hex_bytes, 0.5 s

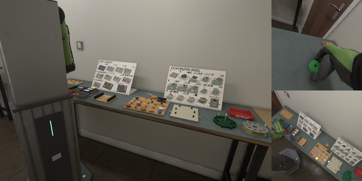R -738 437 1349, 0 100 -1, -44 1 90, 58, tips 15 10 124, 24 84 125, 6 83 125, -10 40 66. Base. Camera 455, 1 32 95, 100 -3 0

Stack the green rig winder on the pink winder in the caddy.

80180181F80080080082E7FE8518008007B28008017BE800800800800800800800
